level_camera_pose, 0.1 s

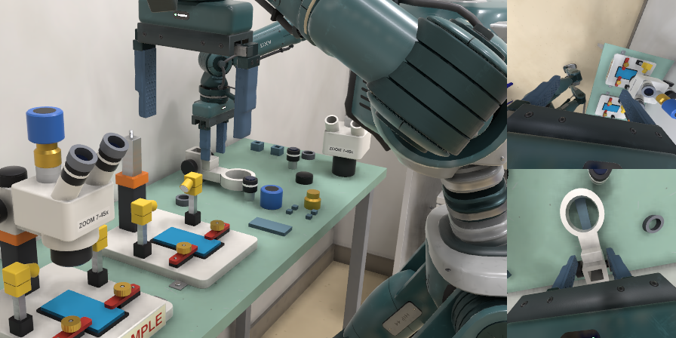R -71 483 1406, 0 100 0, -49 0 -87, 54. L -56 189 668, -1 100 1, -87 -1 48, 110. Base. Camera 541, 2 35 94, 100 -4 0
R482621602500600500451500413054 L486547417499600501413499548110 B500500500

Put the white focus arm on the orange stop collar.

R482627602500600500451500413054
